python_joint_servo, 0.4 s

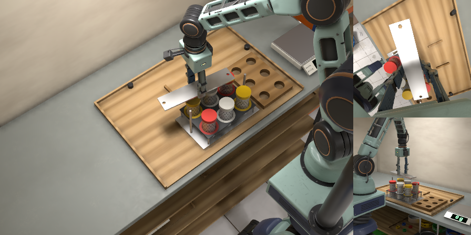R joints 20 26 43 105 -21 58 -48, 479 110 190, 0 -1 -100, 98 -19 0, 55. Torso joints 403. Base. Camera -191 656 1286, 46 -32 -83, -62 -78 -5
arm.servo_j([0.351, 0.448, 0.748, 1.829, -0.364, 1.007, -0.831])
arm.gripper.move(0.055)
torso.move(0.403)
base.move(0.000, 0.000, 0.000)

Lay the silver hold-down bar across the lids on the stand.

arm.servo_j([0.561, 0.342, 0.831, 2.008, -0.336, 0.932, -1.108])
arm.gripper.move(0.043)
